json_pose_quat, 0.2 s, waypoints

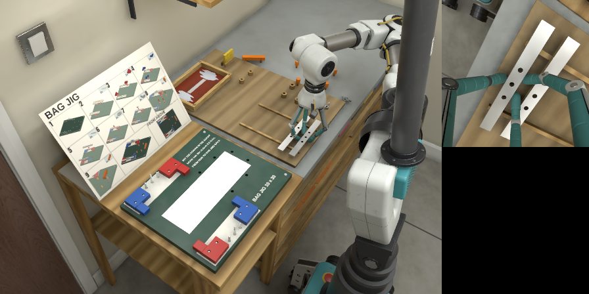R 333 -239 28, 0 1 -100, 100 -7 0, 25, tips 0 -21 200, 14 9 200, -17 10 199. Base. Camera 56 705 1004, 36 -57 -73, -85 -53 -1
{"arm": {"position": [0.333, -0.239, 0.028], "rotation": [0.001, -0.732, -0.681, -0.003], "gripper": 0.025, "thumb": [0.000, -0.021, 0.200], "index": [0.014, 0.009, 0.200], "middle": [-0.017, 0.010, 0.199]}, "base": [0.000, 0.000, 0.000]}

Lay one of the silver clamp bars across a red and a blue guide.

{"arm": {"position": [0.333, -0.238, 0.030], "gripper": 0.007, "thumb": [0.000, -0.011, 0.197], "index": [0.009, 0.004, 0.197], "middle": [-0.009, 0.005, 0.197]}}
